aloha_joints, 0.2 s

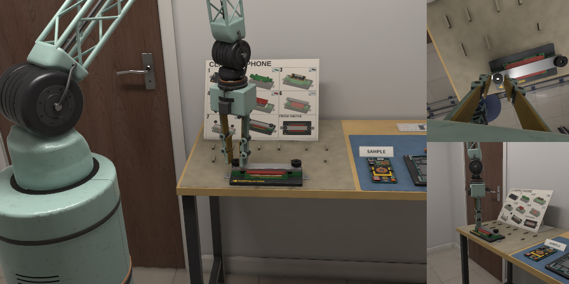R joints 37 45 128 0 7 167, 501 -358 71, 0 0 -100, -41 -91 0, 38. Torso joints 220. Base. Camera -931 -530 801, 89 15 -42, 14 -99 -6
[0.650, 0.791, 2.236, 0.008, 0.114, 2.907, 0.22, 0.220, 0.000, 0.000, 0.000]

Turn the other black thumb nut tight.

[0.650, 0.791, 2.236, 0.006, 0.114, 2.612, 0.22, 0.220, 0.000, 0.000, 0.000]
